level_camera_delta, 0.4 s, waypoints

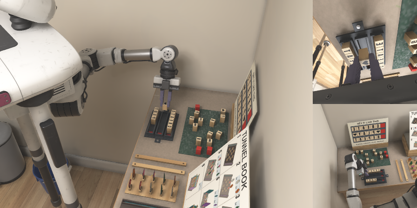R 36 889 1053, -8 92 -38, 98 0 -21, 19. Base. Camera 966, 0 65 76, 100 0 0

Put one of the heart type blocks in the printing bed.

R500533501500501501494 B500500500
